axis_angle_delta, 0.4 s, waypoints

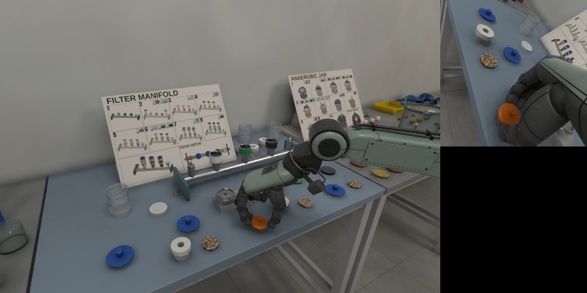R 506 168 30, 0 0 -100, 96 28 0, 38, tips 19 25 149, 30 82 150, 8 82 150, -13 48 80. Camera 293 628 473, 53 -73 -43, -81 -58 0

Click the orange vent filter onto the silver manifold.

position: 0.1 -0.1 0.5; gripper: 2.0; thumb: 0.2 2.8 -0.7; index: -0.1 -1.4 -0.3; middle: 0.0 -1.2 -0.5; ring: 0.0 0.1 -0.6
